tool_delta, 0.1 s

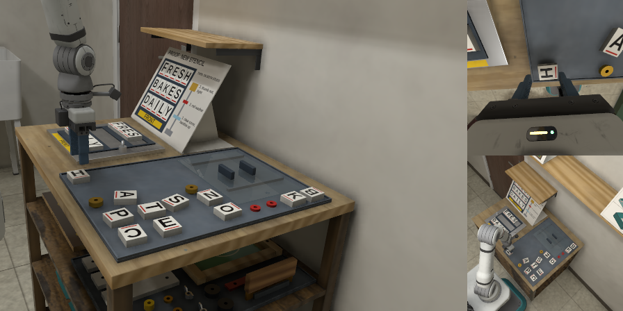R -336 366 910, 0 100 0, 60 0 -80, 56. Base. Camera 434, 3 35 94, 100 -9 0

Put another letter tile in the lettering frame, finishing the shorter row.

R495504511500500500500
